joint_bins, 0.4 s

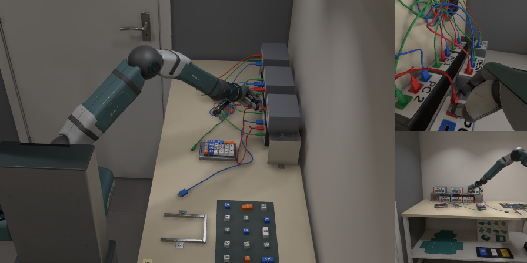R joints 47 48 83 -13 -62, 562 -570 149, 0 -78 -63, 100 -3 4, 4, tips 16 34 124, 16 60 126, 7 45 62. Torso joints 665. Base. Camera -987 -426 1184, 80 5 -60, 6 -100 0

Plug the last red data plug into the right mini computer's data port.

129 130 125 128 129 0 128 128 128 128 128 128 128 128 128 128 128 128 128
